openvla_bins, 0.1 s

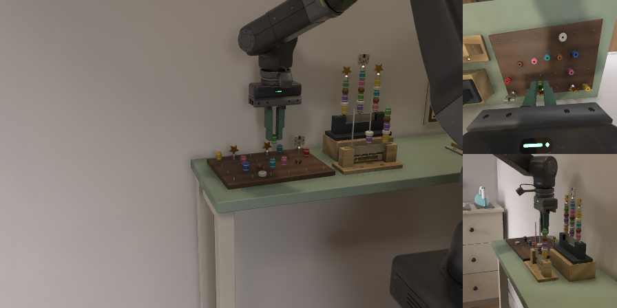R 99 -45 1195, 1 94 33, -96 10 -25, 13. Camera 1262, -1 -95 -33

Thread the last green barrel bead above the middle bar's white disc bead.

142 117 122 128 128 128 20
